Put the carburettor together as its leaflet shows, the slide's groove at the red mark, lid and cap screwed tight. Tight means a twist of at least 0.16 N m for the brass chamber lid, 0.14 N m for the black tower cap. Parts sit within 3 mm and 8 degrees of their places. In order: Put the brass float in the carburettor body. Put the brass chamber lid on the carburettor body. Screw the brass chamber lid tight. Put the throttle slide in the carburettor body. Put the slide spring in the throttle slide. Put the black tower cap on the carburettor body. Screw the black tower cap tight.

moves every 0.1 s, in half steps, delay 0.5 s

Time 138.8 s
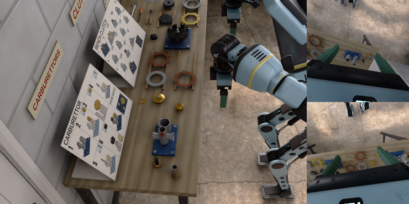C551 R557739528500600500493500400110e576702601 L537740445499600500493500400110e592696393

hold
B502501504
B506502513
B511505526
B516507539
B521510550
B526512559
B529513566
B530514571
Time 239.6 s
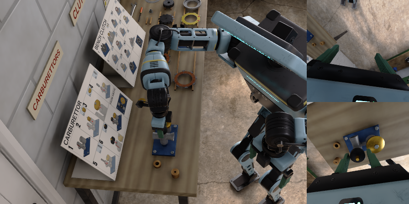C551 R479792444500600500496500600052e482737521 L561740367499600500554500416110e637697358

R500500500500500500490
R500500500500502500490
R500500500500512500490
R500500500500526500500
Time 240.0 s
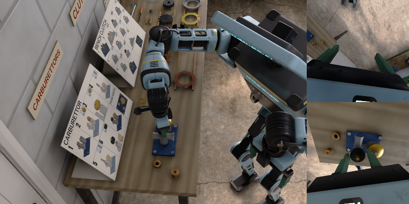C551 R479792444500600500477500597045e482737522 L561740367499600500554500416110e637696358

R500500500500528500500
R500500500500524500500
R500500500500532500500e502492504
R498500501500544500500
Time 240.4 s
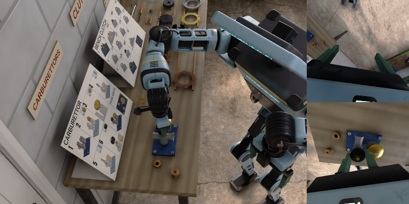C551 R479792444500600500480500598041e482737521 L561740367499600500554500416110e637696358

R500500500500536500500
hold
hold
R501500502500504500519
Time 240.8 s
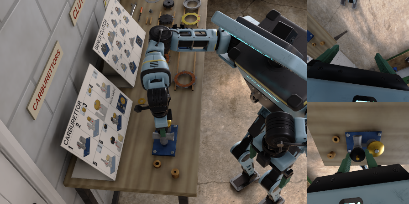C551 R479792444500600500497500600041e482737522 L561740367499600500554500416110e637696358

hold
hold
hold
R499500498500500500500
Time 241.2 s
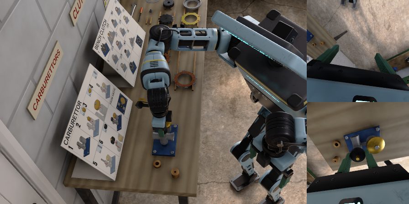C551 R479792444500600500515500599041e482736522 L561740367499600500554500416110e637696358

hold
R500500500
hold
hold
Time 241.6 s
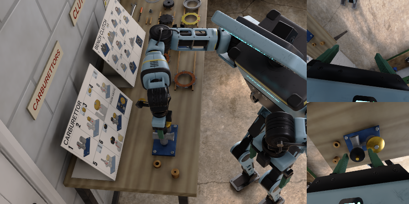C551 R480792444500600500516500599060e482736522 L561740367499600500554500416110e637696358

R500484500
R500466500
R500444500
R500430500
R499424498
